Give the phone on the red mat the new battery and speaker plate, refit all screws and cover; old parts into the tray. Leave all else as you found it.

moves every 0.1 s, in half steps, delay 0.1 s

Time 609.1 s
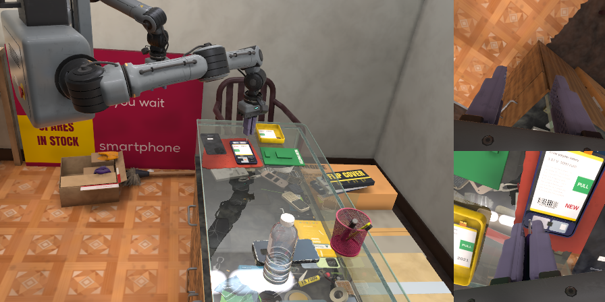C530 R535678597500600501418500442009e496592536 L440667663500600499582500557050e371572677

R496504498498614501500e500502500
R495504498500614500500e501498497
R495504498500614500500e501496497
R496504500501616502500e500498500
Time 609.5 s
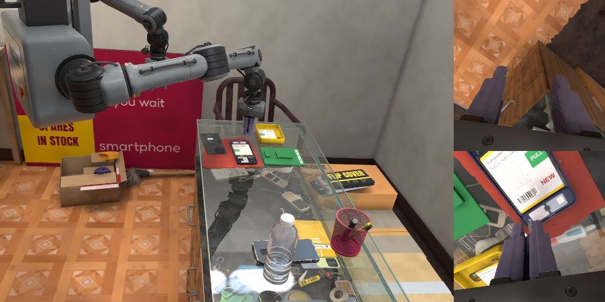C530 R535678597500600500406500534009e496592536 L440667663500600499582500557050e371572677

R497504502501614502500e499500503
R497504502498604501500e498500504
R497504502500580500500
R498504501500542500500
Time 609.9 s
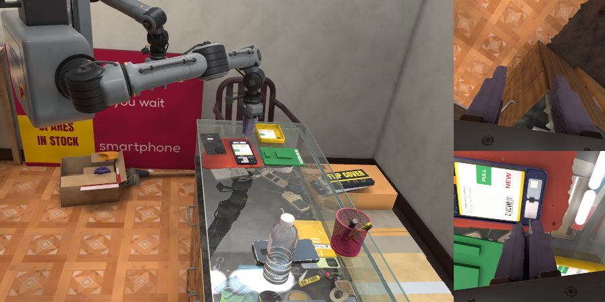C530 R534678597500600500453500588009e495591536 L440667663500600499582500557050e371572677

hold
hold
hold
hold
hold
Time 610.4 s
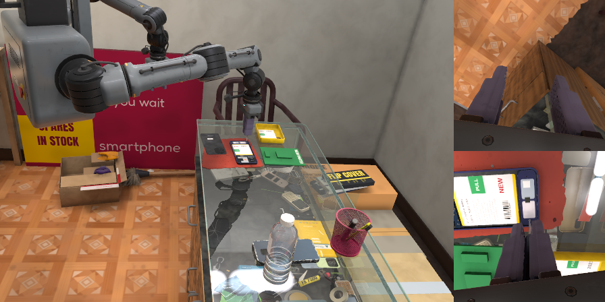C530 R534678597500600500470500595009e496592536 L440667663500600499582500557050e371572677

hold
hold
R499498498
R499492498500492500500
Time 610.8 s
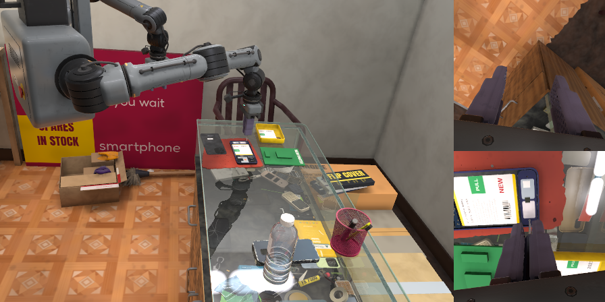C530 R534678597500600500470500595009e496592536 L440667663500600499582500557050e371572677

R500492500500452500500
R502496499500406500500
R502498499500386500500e493472504
R502498499500384500500
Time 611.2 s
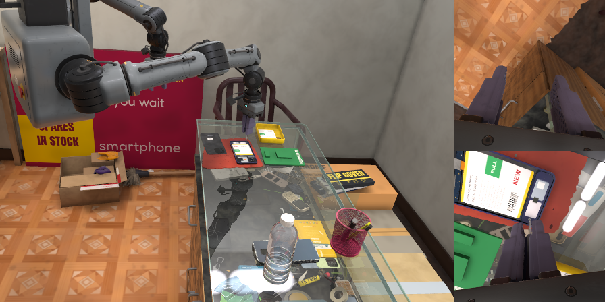C530 R534677597500600500429500570009e495590536 L440667663500600499582500557050e371572677

R503500498500384500500
R503502498500384500500
R503500501500386500500
R503500501500388500500e496494505
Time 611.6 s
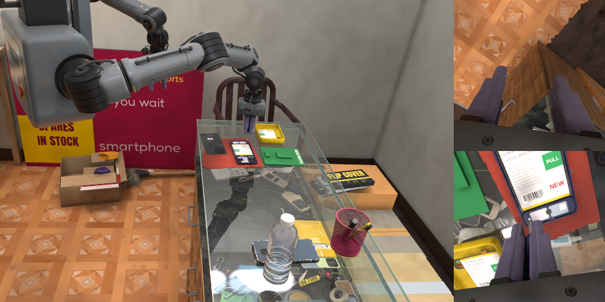C530 R535677597499600500401499488009e494584537 L440667663500600499582500557050e371572677

R503498501500390500500e499502503
R503500501500390500500e501506502
R502500503500388500500e499504503
R502500503500388500500e499504503
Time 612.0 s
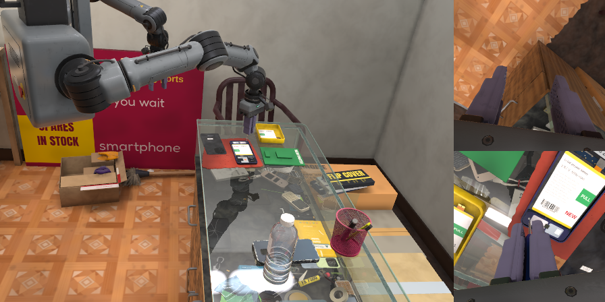C530 R535676597500600500435500424009e493584538 L440667663500600499582500557050e371572677

R501500502500388500500e499504503
R499500503500384500500e500504500
R499500503500384500500e500502500
R499500503500384500500e500500500
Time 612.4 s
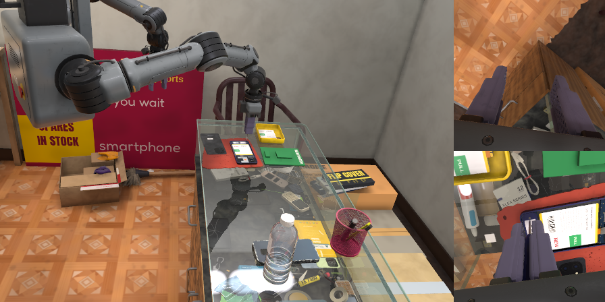C530 R535677597500600500517500401009e493585539 L440667663500600499582500557050e371572677

R498500504500382500500e500502500
R497500502500382500500e502504499
R498500501500382500500e502504499
R498500501500384500500e501498497
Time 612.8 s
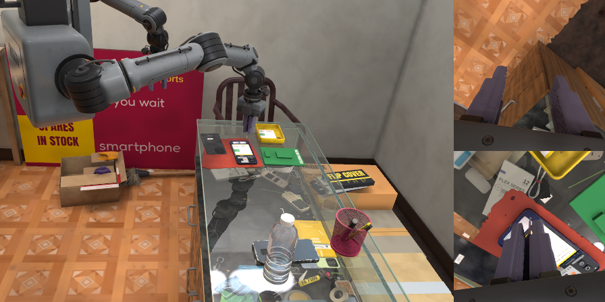C530 R535676598500600500592500462009e493585539 L439667663500600499582500557050e371572677

R497502499500384500500e501498497
R497502499500382500500e502502496
R497502499501382502500
R497502499500384500500
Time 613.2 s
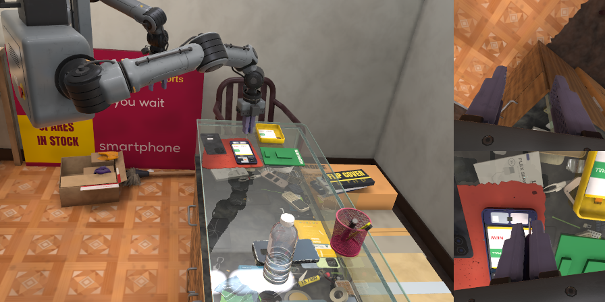C530 R534677598500600500592500539009e493585538 L439667663500600499582500557050e371572677

R499502498500418500500
R499504498500468500500
R500504500500494500500
R500504500
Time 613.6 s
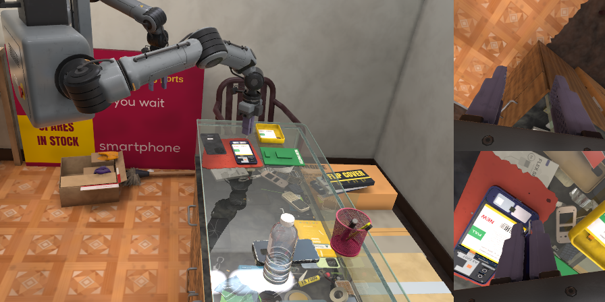C530 R534678598500600500555500584009e492582538 L440667663500600499582500557050e371572677

R500504500500516500500
R500504500500538500500e508524498
R500504500500562500500
R500504500500582500500
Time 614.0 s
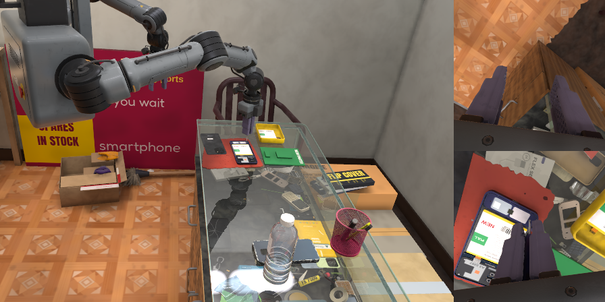C530 R534678598500600500570500571009e493584538 L440667663500600499582500557050e371572677

R502504499500598500500
R502504499501610502500
R502504499501618502500
R502504499498620501500
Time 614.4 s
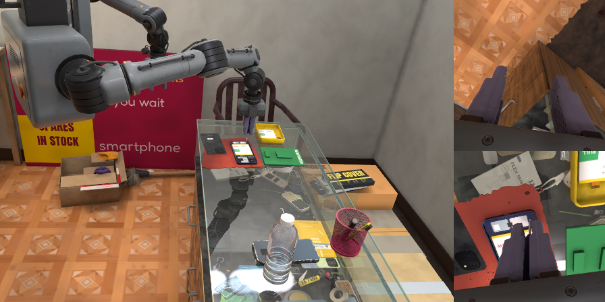C530 R535678598500600500599500514009e494589538 L440667663500600499582500557050e371572677

R501504497498618501500e500514504
R501504497500618500500e500498500
R501504497500618500500
R501504497500620500500e502504496
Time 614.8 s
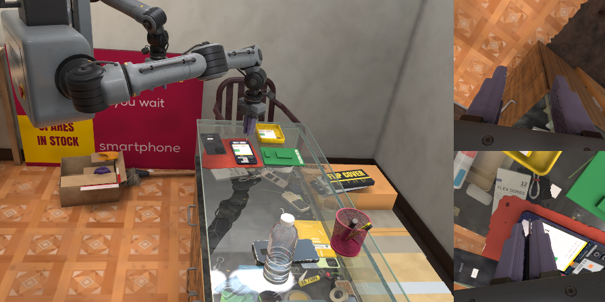C530 R535678598500600500564500424009e495592538 L440667663500600499582500557050e371572677

R500504496500620500500e502500496
R500504496500618500500e502500496
R498504497498618501500e500502500
R498504497498618501500e501500497
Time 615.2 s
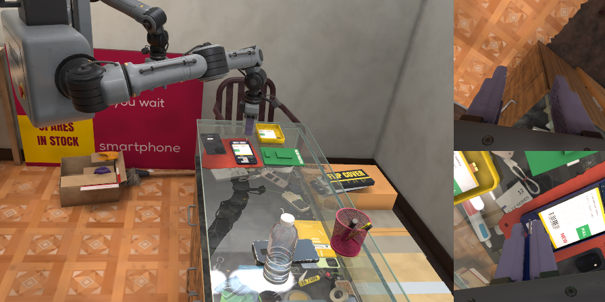C530 R536678597500600501491501400009e495592537 L440667663500600499582500557050e371572677

R497504495500616500500e502500496
R495504496500614500500e502500496
R496504498498614501500e500502500
R496504498498614501500e500504500
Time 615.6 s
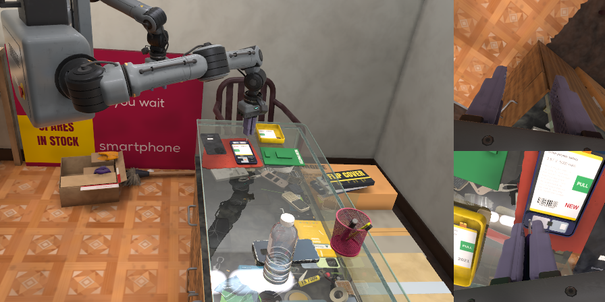C530 R535678597500600500412500453009e496592536 L440667663500600499582500557050e371572677

R496504498500614500500e502504496
R495504498500614500500e502502496
R496504500501614502500e500498500
R496504500501616502500e499500503
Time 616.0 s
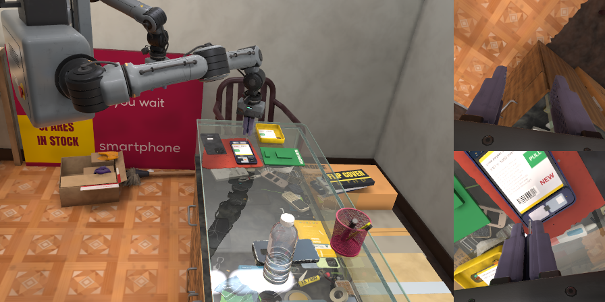C530 R535678597500600500407500536009e496592536 L440667663500600499582500557050e371572677

R496504500498612501500e498498504
R497504502500604500500e498494504
R498504501500578500500
R498504501500538500500
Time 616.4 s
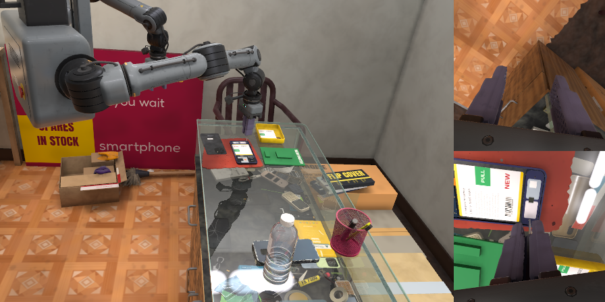C530 R534678597500600500455500589009e496591536 L440667663500600499582500557050e371572677

hold
hold
hold
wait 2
R497492499
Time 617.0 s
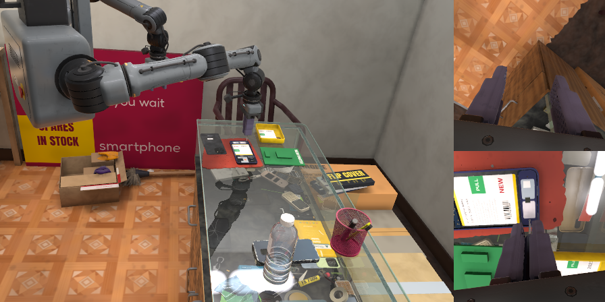C530 R534678597500600500470500595009e496592536 L440667663500600499582500557050e371572677

R496480498500490500500
R498482497500456500500
R494492494500422500500e499474494
R492498493500402500500e499470489
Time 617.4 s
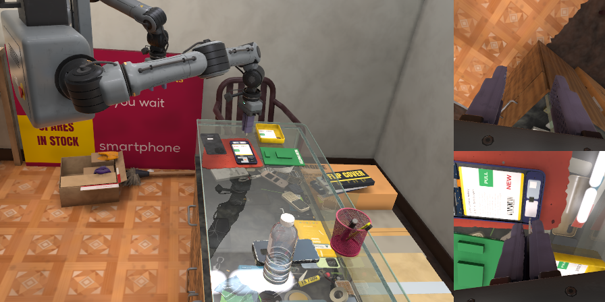C530 R534675597500600500448500586009e496589535 L440667663500600499582500557050e371572677

R491500492500394500500e499470489
R492500491500392500500e497470490
R491498492500390500500e500482488
R490500490500390500500e504492486
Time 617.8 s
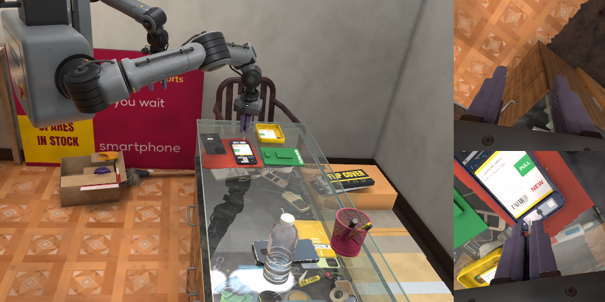C530 R532675595500600500402500521009e495583533 L440667663500600499582500557050e371572677

R490500490500390500500e503492489
R491500492500390500500e503494489
R491500492500390500500e505496488
R491500492500388500500e503494489
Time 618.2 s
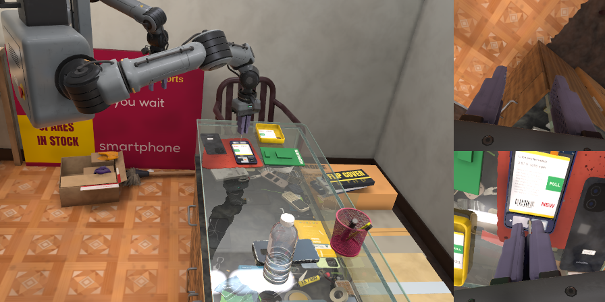C530 R529675593500600500420500441009e496581530 L440667663500600499582500557050e371572677

R491498492500388500500e503494489
R491500492500390500500e504498486
R492500491500390500500e504496486
R490500490500388500500e503496489
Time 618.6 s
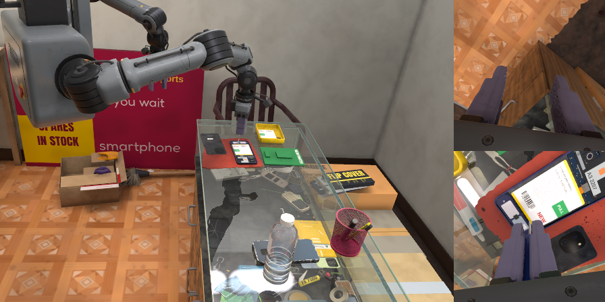C530 R527675591500600500492500400009e497580527 L440667663500600499582500557050e371572677

R491498492500390500500e504498486
R491500492500390500500e502494487
R491500492500388500500e502494487
R491500492500388500500e502496487
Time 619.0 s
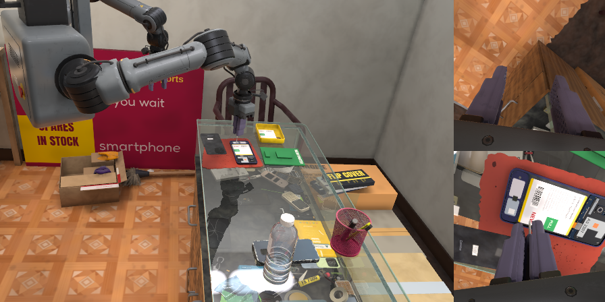C530 R525675589500600500570500429009e497579525 L440667663500600499582500557050e371572677

R491500492500390500500e501494490
R491500492500390500500e503498489
R491500492500390500500e503498489
R491500492501390502500e502496487
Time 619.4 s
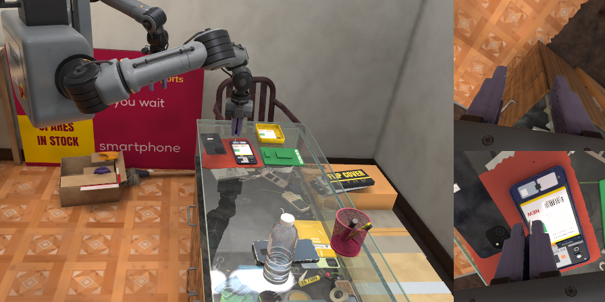C530 R523675587500600500600500506009e498578522 L440667663500600499582500557050e371572677

R491500492500390500500e503498489
R491500492500400500500e502498492
R492500493500416500500e499492494
R495498496500452500500
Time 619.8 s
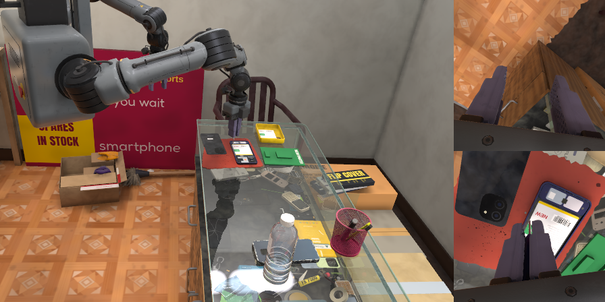C530 R521675585500600500566500575009e498577519 L440667663500600499582500557050e371572677

R499498498500484500500
hold
hold
R494510501
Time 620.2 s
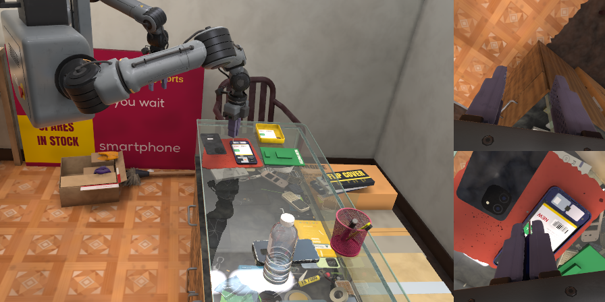C530 R520674585500600500555500584009e498576519 L440667663500600499582500557050e371572677

R490518503
R492518502
R498514501
R500510500
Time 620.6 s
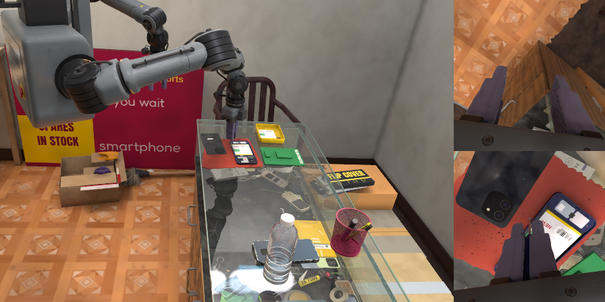C530 R519678585500600500555500584009e498578519 L439667663500600499582500557050e371572677

R500508500
R500506500
R502504499
hold
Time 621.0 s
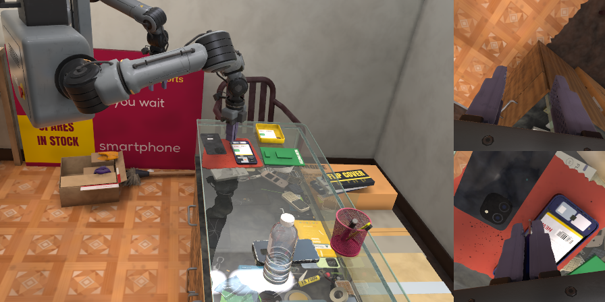C530 R519679585500600500555500583009e499579520 L440667663500600499582500557050e371572677

hold
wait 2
R500498500
R500494500
R500484500
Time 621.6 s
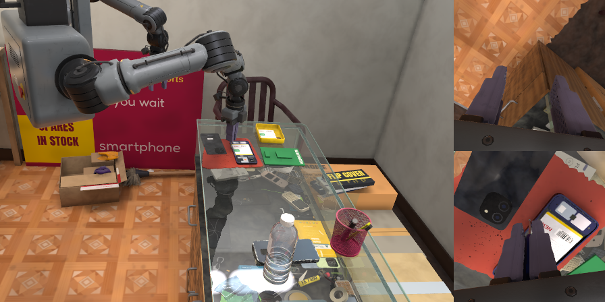C530 R519679585500600500555500583009e499579520 L440667663500600499582500557050e371572677

R499476503
R503478517
R504486535
R505496545
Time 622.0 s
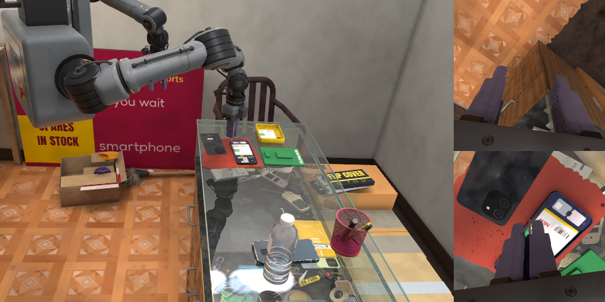C530 R519675586500600500555500583009e498577520 L440667663500600499582500557050e371572677

R505500545
R502508529
R501514511
R501510502
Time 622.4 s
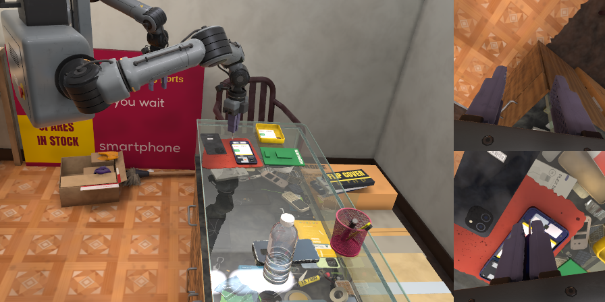C530 R520675595500600500555500583009e495578529 L440667663500600500582500557050e371572677

hold
hold
hold
hold
hold
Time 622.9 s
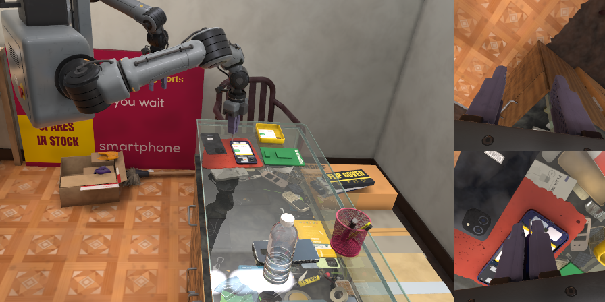C530 R520677595500600500555500583009e496579530 L440667663500600499582500557050e371572677

hold
hold
R501504502
R501506502
R500508500
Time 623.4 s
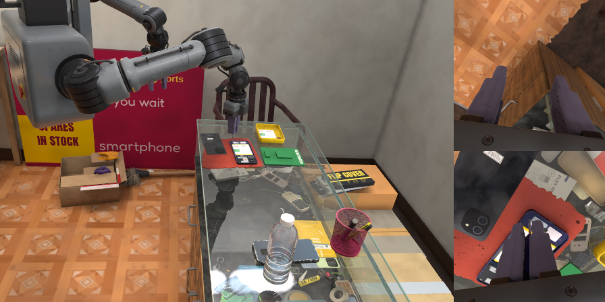C530 R520677595500600500555500583009e495579530 L440667663500600499582500557050e371572677

R500506500
hold
hold
hold
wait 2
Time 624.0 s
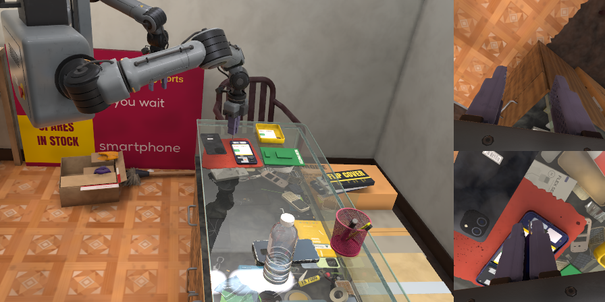C530 R520678596500600500555500583009e496580530 L440667663500600499582500557050e371572677

hold
R500504500500522500500
R502506499500546500500
R502506499500568500500
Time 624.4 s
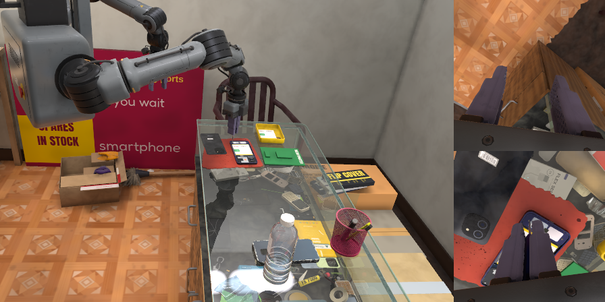C530 R521678596500600500564500576009e496580530 L440667663500600499582500557050e371572677

R502506499500586500500
R502506499500602500500
R502506499500612500500
R501506497500618500500e504516500
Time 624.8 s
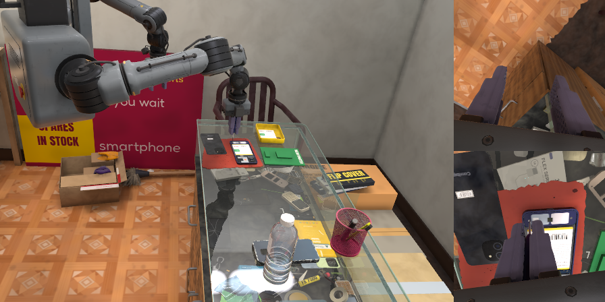C530 R521678596500600500598500518009e497585529 L440667663500600499582500557050e371572677

R501506497500618500500e502506499
R501506497500618500500e501504502
R501506497500618500500e501506502
R501506497500620500500e502508499
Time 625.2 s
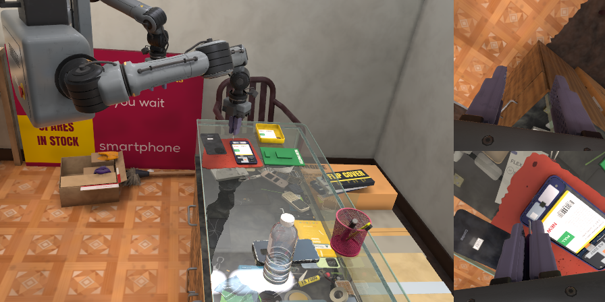C530 R522678595500600500576500435009e498587529 L440667663500600499582500557050e371572677

R500504496500620500500e502506499
R500504496500618500500e502506496
R498504497500618500500e501500497
R498504497500618500500e501500497
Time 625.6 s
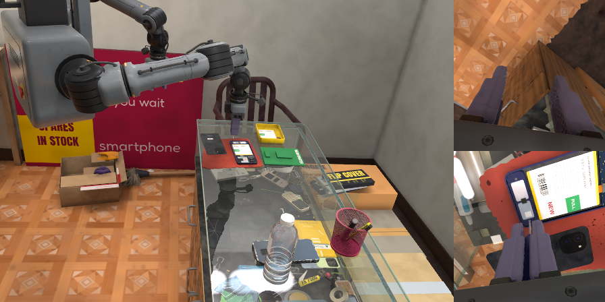C530 R522678595500600500496500400009e498588528 L440667663500600499582500557050e371572677

R498504497500618500500e502504499
R496504498500618500500e501500497
R496504498500618500500e501500497
R497504499500618500500e501502497
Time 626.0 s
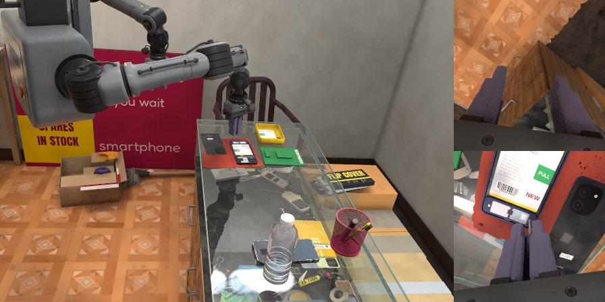C530 R522678594500600500419500441009e498587528 L440667663500600499582500557050e371572677

R497504499500618500500e502506499
R497504499500620500500e500500500
R497504499500620500500e499496498
R497504499500618500500e502506499
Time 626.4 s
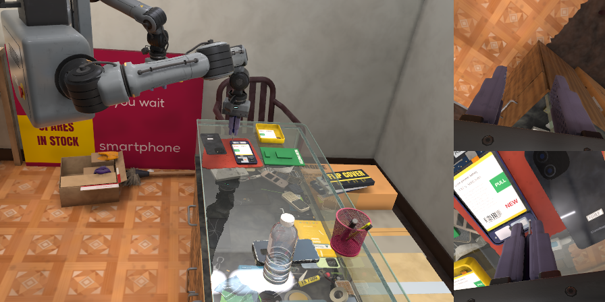C530 R521678594500600500401500516009e499587528 L440667663500600499582500557050e371572677

R498504501500618500500e502506499
R498504501500608500500e502506499
R498504501500590500500
R498504501500554500500
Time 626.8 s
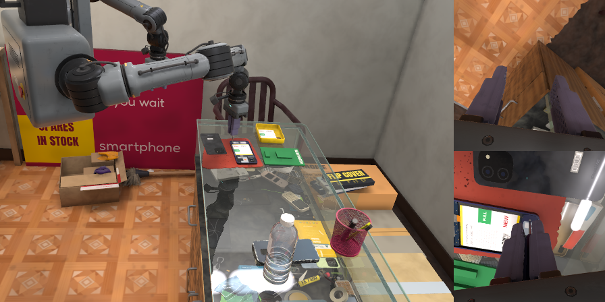C530 R521678595500600500455500589009e499588528 L440667663500600499582500557050e371572677

R498504501500520500500
hold
hold
hold
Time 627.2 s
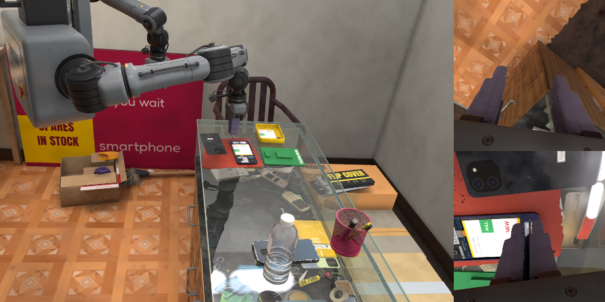C530 R520678595500600500470500595009e499590528 L440667663500600499582500557050e371572677

hold
R500498500
R500492500500492500500
R501492497500450500500
R502496496500406500500e495474498
R502500496500386500500
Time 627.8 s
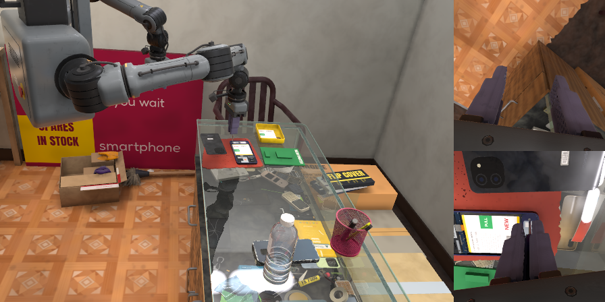C530 R520676595500600500455500589009e499588527 L439667663500600499582500557050e371572677

R502500499500384500500
R503500501500384500500e489470509
R503500501500382500500
R503498501500384500500
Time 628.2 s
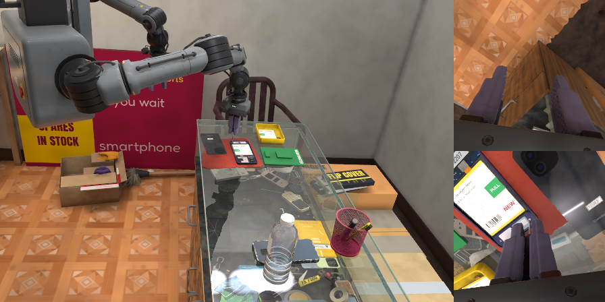C530 R521677594500600500402500522009e497582528 L440667663500600499582500557050e371572677

R503500501500386500500e487472510
R503500501500386500500
R503498501500388500500e494490506
R501500502500388500500e499502503
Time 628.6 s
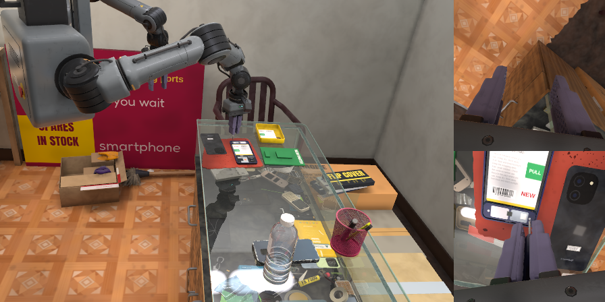C530 R522677594500600500422500438009e494576531 L440667663500600499582500557050e371572677

R501500502500388500500e503508501
R502500503500386500500e503508501
R502500503500384500500e501506502
R499500503500384500500e500504504
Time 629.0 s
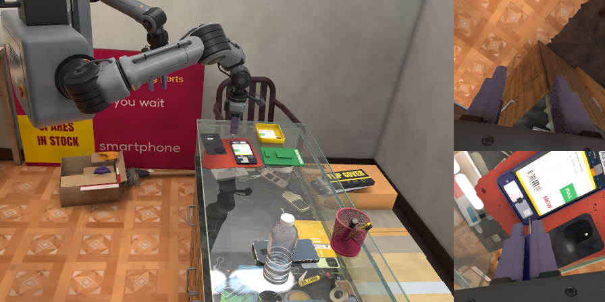C530 R522676595500600500486500401009e494577531 L440667663500600499582500557050e371572677

R498500504500384500500e498498504
R498500504500384500500e499500503
R498500501500382500500e502504499
R497500499500382500500e502502496
